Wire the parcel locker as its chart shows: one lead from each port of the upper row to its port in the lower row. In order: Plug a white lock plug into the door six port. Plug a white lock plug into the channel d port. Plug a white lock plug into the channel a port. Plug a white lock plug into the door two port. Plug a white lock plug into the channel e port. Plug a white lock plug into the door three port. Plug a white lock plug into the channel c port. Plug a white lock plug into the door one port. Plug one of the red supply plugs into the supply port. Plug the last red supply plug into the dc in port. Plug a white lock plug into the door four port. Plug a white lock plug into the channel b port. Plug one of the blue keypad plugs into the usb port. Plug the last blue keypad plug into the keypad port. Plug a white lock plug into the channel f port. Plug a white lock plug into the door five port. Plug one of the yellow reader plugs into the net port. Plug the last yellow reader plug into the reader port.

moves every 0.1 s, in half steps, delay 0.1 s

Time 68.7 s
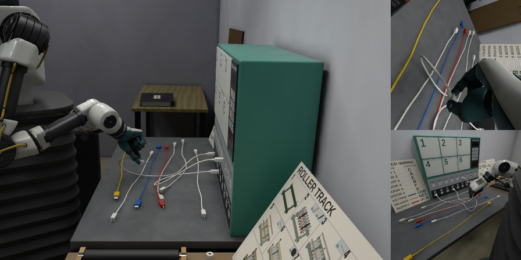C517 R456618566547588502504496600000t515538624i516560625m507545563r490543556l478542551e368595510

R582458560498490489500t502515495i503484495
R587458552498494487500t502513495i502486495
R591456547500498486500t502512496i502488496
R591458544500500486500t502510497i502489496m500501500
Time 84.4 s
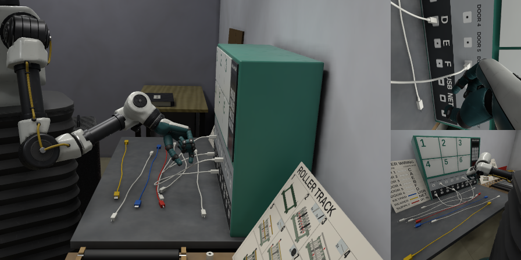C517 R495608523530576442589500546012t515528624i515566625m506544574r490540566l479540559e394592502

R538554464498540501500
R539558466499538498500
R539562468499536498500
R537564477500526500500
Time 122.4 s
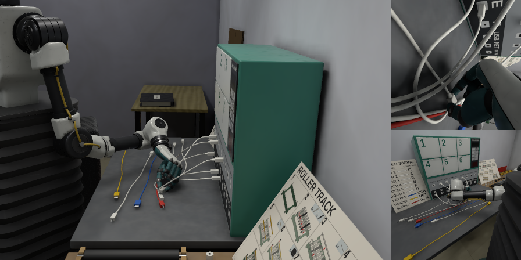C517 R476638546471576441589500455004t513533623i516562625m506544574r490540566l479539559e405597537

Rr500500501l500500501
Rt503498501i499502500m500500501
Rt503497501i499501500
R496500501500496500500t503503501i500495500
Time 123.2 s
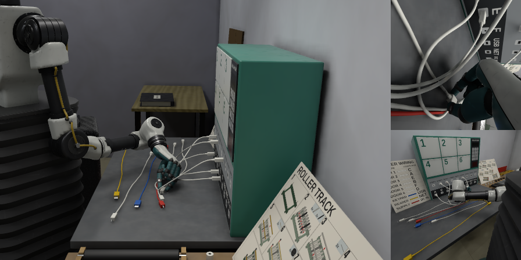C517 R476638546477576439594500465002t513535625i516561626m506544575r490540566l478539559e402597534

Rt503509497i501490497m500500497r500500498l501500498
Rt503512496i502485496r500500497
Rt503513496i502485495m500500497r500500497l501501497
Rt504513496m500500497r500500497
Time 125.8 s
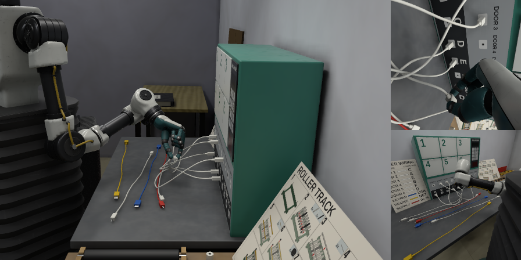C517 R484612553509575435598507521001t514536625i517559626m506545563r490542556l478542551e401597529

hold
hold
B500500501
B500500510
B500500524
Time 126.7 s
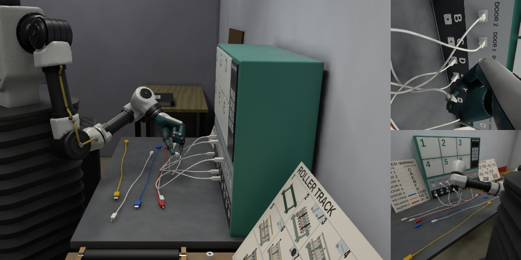C517 R485612565515575436595506529001t514536625i517559626m506545563r490542556l478542551e405597533

hold
hold
hold
R504486512502486503500
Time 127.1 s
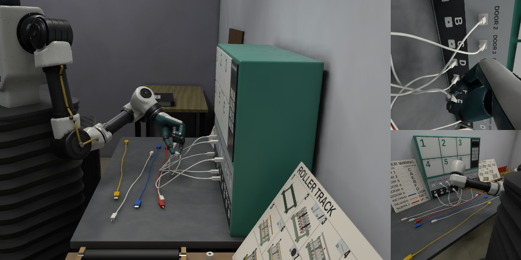C517 R485612565515575436595506529001t514536625i517559626m506545563r490542556l478542551e405597533

R509474523503470508500
R511468526504464509500
R511468526504464509500i501488496
R512470528502464511500t502513496i501486495
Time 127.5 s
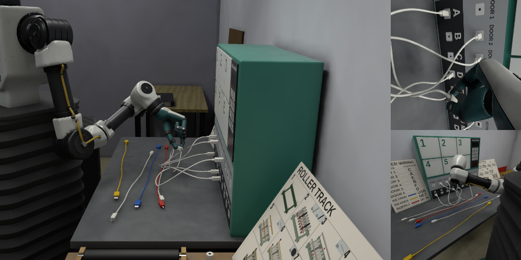C517 R488607570524578442586511550001t514536625i516559626m506545563r490542556l478542551e409596530

R513472530501462509500t502515495i502484494
R513474530501462509500t503517494i503483493
R513476530500464507500t503518494i503481493
R514478531499464506500t503520493i503480492
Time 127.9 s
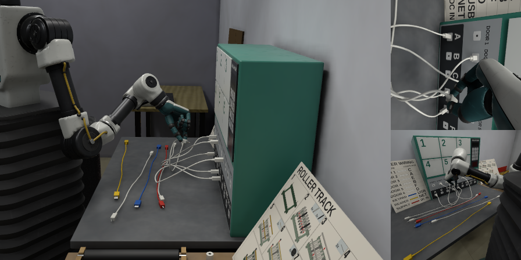C517 R491602576534580450568516571001t513536625i516558626m506545563r490542556l478542551e416593527

R514482531498462504500t504520493
R514486531498462504500r499501500
R514488531499462503500
R516488530498462501500
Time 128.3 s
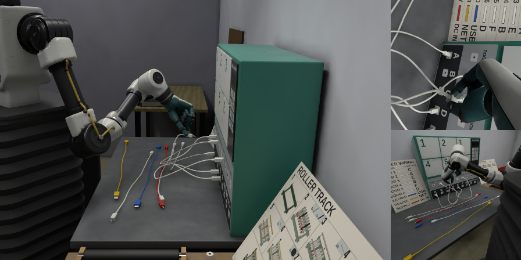C517 R495600583544580459546519587001t513536625i516558626m506545563r490543556l478542551e424590524

R515488526497464499500
R515490519498464497500
R516490513497462495500
R516492501498462494500
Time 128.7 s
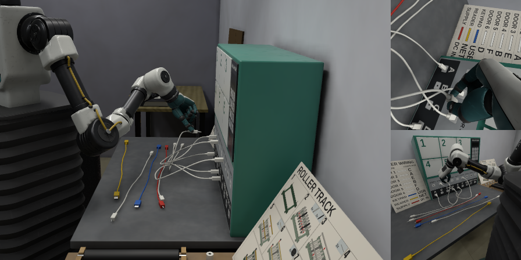C517 R499598587555578471522521595001t513536625i516558626m506545563r490543556l478542551e431584517

R516498491497464492500
R517520486499466491500
R521546485499470491500
R525576490501482494500
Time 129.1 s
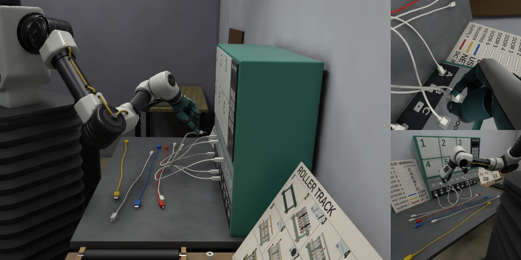C517 R504602585565574484499522598001t513536625i516558626m506545563r490543556l478542551e438571501

R524594493t503517494i503483493
R521600488t503515495i503484494
R520592476t503518494i503483493
R518568459t504520493i503481492
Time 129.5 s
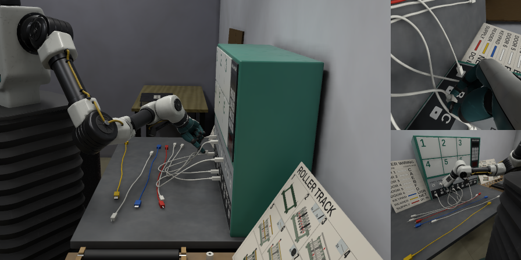C517 R509622582566574486497521598001t513536624i516558626m506545563r490543556l478542551e430579504

R514546449t503514495i502486495m500500499
R507520464t503510497i502490497
R500506486
hold
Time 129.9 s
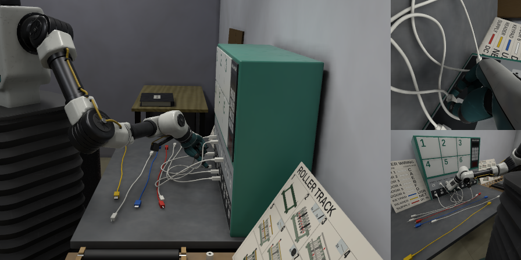C517 R511628574566574486497521598001t513536624i516559626m506545562r490543556l478542551e430575499

Rt503511497i501488496
Rt503513496i502486495
Rt503510497i501489496
R501498502m500500501
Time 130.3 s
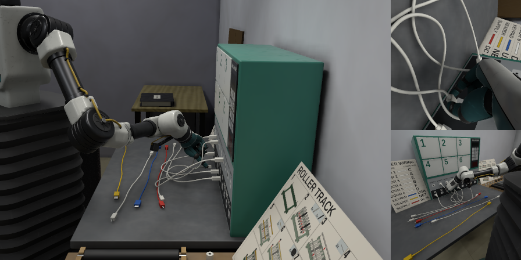C517 R511628574566574486497521598001t513536625i516558626m506545562r490543556l478542551e430575499

R501500502
Rt503511497
hold
hold
hold
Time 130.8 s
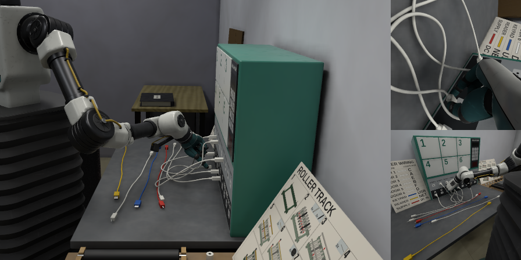C517 R511629574566574486497521598001t513536625i516559626m506545563r490543556l478542551e430575499

hold
hold
hold
hold
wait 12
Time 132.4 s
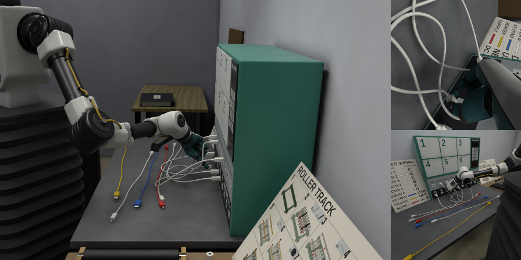C517 R511629574566574486497521598001t513535625i516558626m506545563r490543556l478542551e430575499

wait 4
R500496507500504500500
R501496512499508498500t502510497i501491497l501500501
R502496513501512497500t502509498m500500501r500499501
R502496513501512497500i501492498l501499501
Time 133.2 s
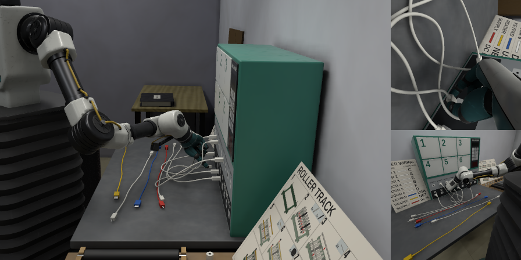C517 R511629575566573483501522598002t513535625i516559626m506545563r490543556l478542551e428579502

R502496513499512498500t502508498m500499502r500499502l500499501
R504496512499510498500l500499501
R506496508m500499502
R508496504r500500501l501500501
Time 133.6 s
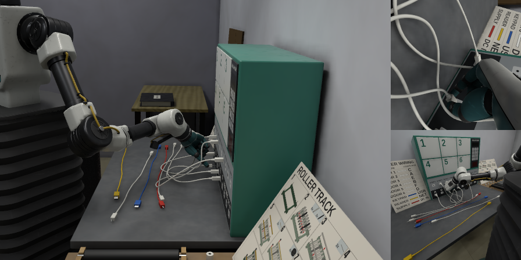C517 R512628577565573478509521597001t513536625i516559626m507544565r490542558l478541552e427582507

R509498503
R511498502
R509496503m500500501
R508496502t502509497i502491497
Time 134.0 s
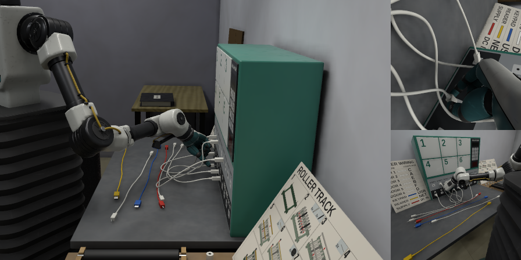C517 R514628578565573478509521597001t514535625i516559626m507544566r490542559l479541553e428582508

R507498500t502510497i502490497m500501499r500500499
Rt501512497i502489497m500501498l500500499
Rt501513496i501488496r500501498l500501498
Rt501514496i501487496m500500498r500501498
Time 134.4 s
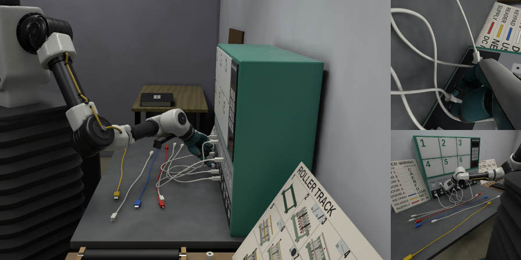C517 R514628578565573478509521597001t515535625i517558626m507545565r490542558l478541553e428582508

Rt501518494i502483494
R507498500497498499500t503528488i505473487m499500500
R510498500t504536482i507465481
R512498499496498501500t505537482m500500499
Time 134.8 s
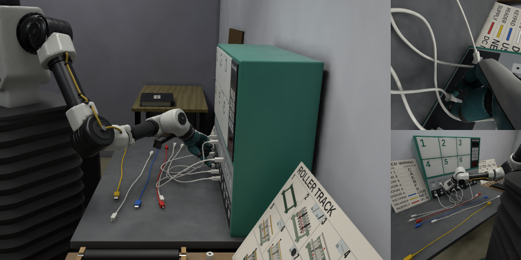C517 R515628578565573478508522597000t514536625i516558626m506545564r490543557l478542551e429582509

R512496499496496501500i507465481
R513496498496496501500
R516498499r500500499
R516498499496498501500
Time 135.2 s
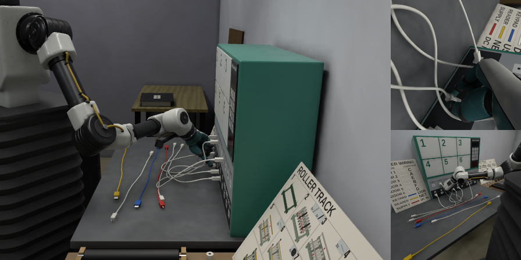C517 R516628578565573478505524597000t515537625i516558626m506545563r490543557l478542551e430581509

R519498499496496501500
R520498498
R520500498
R519500499
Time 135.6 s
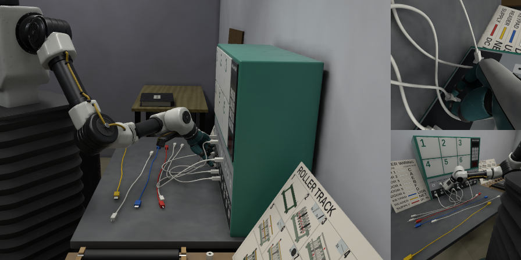C517 R517628578564573479503525597000t515537625i516558626m506545563r490543556l478542551e432581510

R518500498
R518500498
R518500498
hold
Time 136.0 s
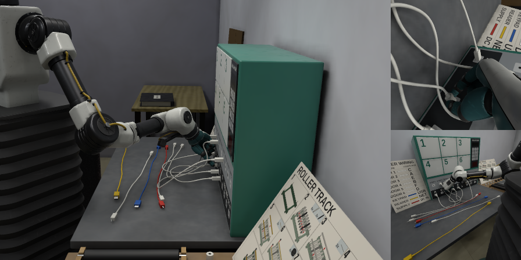C517 R517628578564574479503525597000t516537625i516558626m506545563r490543556l478542551e432581510

R518500498
R516500499t503534483i506467482
R506500498504506495500t502530486i505471485
R496502501508510494500t502527488i505473487
R493502500507508495500t502525490i504475489
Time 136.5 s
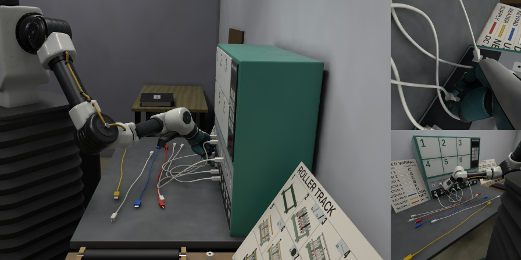C517 R517628578565573479507522597000t515537625i516558626m506545563r490543556l478542551e430581509

R491500501502504499500t503524491i504476490
Rt503523492i504477491
Rt504522492i504478491
hold
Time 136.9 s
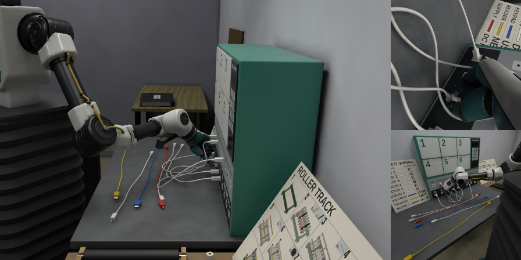C517 R517628578565573478509521597000t513537625i517559627m506545563r490543556l478542551e429582509

Rt504521492i502478491
R498496501500500500500
hold
hold
